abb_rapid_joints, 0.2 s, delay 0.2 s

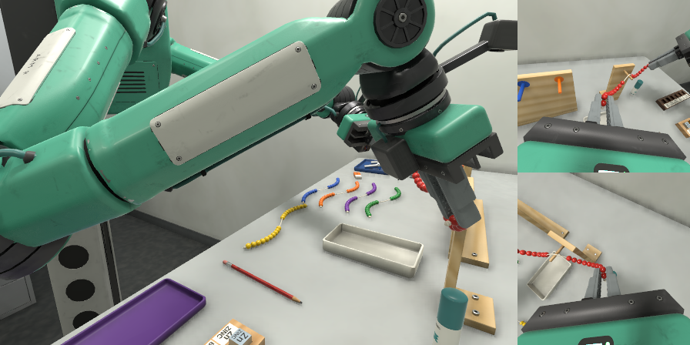R joints -27 43 49 117 -124 83 -1, 395 -648 189, 53 -11 -84, -20 -98 0, 11. L joints 67 -19 -90 61 -114 23 1, 517 -450 194, 14 -88 -46, -99 -16 0, 11. Torso joints 730. Camera 100 -850 313, 32 91 -27, 94 -33 -1
T_ROB_R: MoveAbsJ [-26.5,43.0,49.2,116.6,-124.5,83.2,-0.5], vmax, fine, tool0;
T_ROB_R: g_MoveTo 10.8;
T_ROB_L: MoveAbsJ [66.8,-19.5,-90.2,61.0,-114.1,23.1,1.4], vmax, fine, tool0;
T_ROB_L: g_MoveTo 10.7;
Set_torso [730.2];

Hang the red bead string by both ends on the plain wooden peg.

T_ROB_R: MoveAbsJ [-26.4,35.2,41.4,120.1,-137.0,76.0,6.2], vmax, fine, tool0;
T_ROB_R: g_MoveTo 0.3;
T_ROB_L: MoveAbsJ [59.7,-19.5,-90.0,61.8,-129.6,22.3,10.6], vmax, fine, tool0;
T_ROB_L: g_MoveTo 0.4;
